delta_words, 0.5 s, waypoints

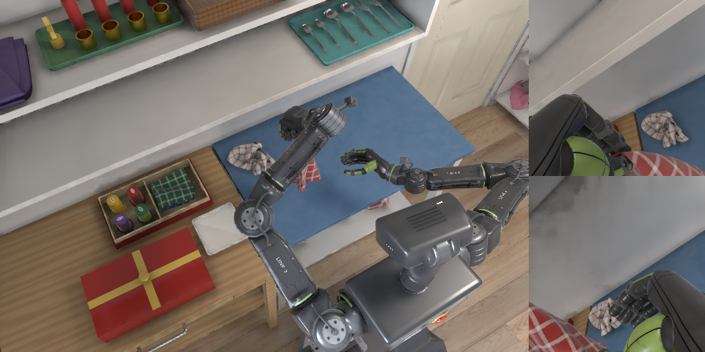R 226 1194 806, -97 23 -9, -9 0 100, 37, tips 15 21 125, 21 72 125, 4 72 125, -12 73 121, -28 75 109. L 58 990 782, -7 99 8, 62 11 -77, 0, tips 16 -38 125, 21 -51 126, 4 -47 125, -13 -47 122, -27 -49 109. Base. Camera 2206, -3 84 54, 100 4 0

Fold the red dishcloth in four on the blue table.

R right 0 open 1t500500500m500500500r500500500l500500500 L right 0t500485495i499510496m500504498r500500500l499499500 B500500500
